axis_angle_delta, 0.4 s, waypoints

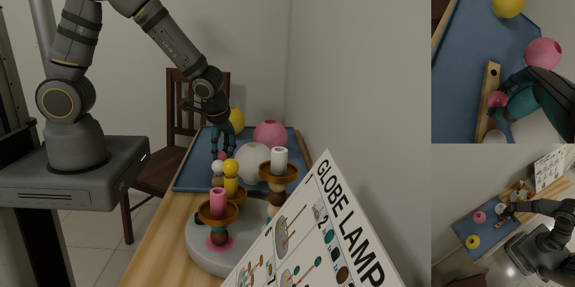R 393 125 56, -13 -21 -97, 53 81 -25, 27, tips 13 17 105, 18 56 105, 3 56 105. Base. Camera 479 -659 410, -12 92 -38, 99 12 -3

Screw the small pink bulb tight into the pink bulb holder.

position: 0.0 0.0 1.7; gripper: 1.1; thumb: 0.1 1.0 -0.1; index: 0.0 -0.6 -0.2; middle: 0.1 -0.3 -0.1
base: 0.0 0.0 0.0
